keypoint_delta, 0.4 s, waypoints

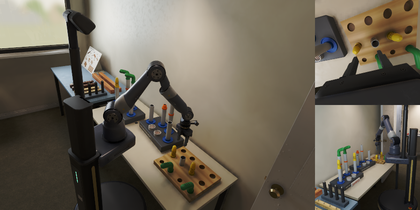R 235 873 1067, 0 100 0, 58 0 -81, 59. Base. Camera 1085, 4 49 87, 100 -8 0

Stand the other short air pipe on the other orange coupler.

R519572471499501499502501501 B500500500
